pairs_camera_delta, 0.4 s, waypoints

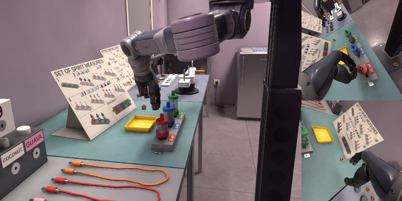R 62 -150 1431, 4 96 27, -93 13 -33, 52, tips 15 13 124, 24 80 125, 7 81 125, -10 40 66, -22 39 60. L 15 16 989, 15 98 11, -16 13 -98, 14, tips 15 -31 124, 24 -60 125, 6 -60 125, -10 -42 56, -22 -41 51. Base. Camera 447, -4 -96 -28

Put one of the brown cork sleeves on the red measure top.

R: position x=+0 y=+0 z=-1 grip=+1 thumb thumb_x=+0 thumb_y=+0 thumb_z=+0 index index_x=+0 index_y=+0 index_z=+0 middle middle_x=+0 middle_y=+0 middle_z=+0 ring ring_x=+0 ring_y=+0 ring_z=+0 little little_x=+0 little_y=+0 little_z=+0 | L: position x=+23 y=+5 z=+3 rotation rx=+0.2 ry=+5.8 rz=-0.3 grip=-14 thumb thumb_x=+2 thumb_y=-15 thumb_z=-5 index index_x=-1 index_y=+9 index_z=-3 middle middle_x=+0 middle_y=+7 middle_z=-3 ring ring_x=+0 ring_y=+0 ring_z=+1 little little_x=+0 little_y=+0 little_z=+0 | base forward=+0 left=+0 turn_left=+0.0
